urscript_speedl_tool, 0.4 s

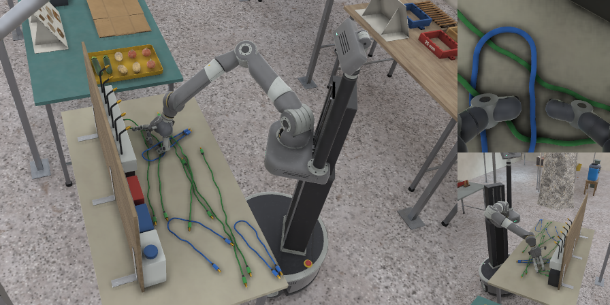R -219 1645 1533, -34 92 -19, -68 -11 72, 26, tips 0 -26 158, 30 127 154, 0 23 160, -30 125 157. Base. Camera 2454, 7 73 68, 100 -9 0

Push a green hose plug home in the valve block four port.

speedl(in_tool([-0.004, -0.002, 0.010, 0.00, 0.00, 0.00]), a=5)
rq_move(227)
set_thumb([0.000, 0.012, -0.001])
set_index([0.000, -0.003, 0.003])
set_middle([0.000, -0.010, 0.000])
set_ring([0.000, 0.000, 0.000])
set_base([0.000, 0.000, 0.000])
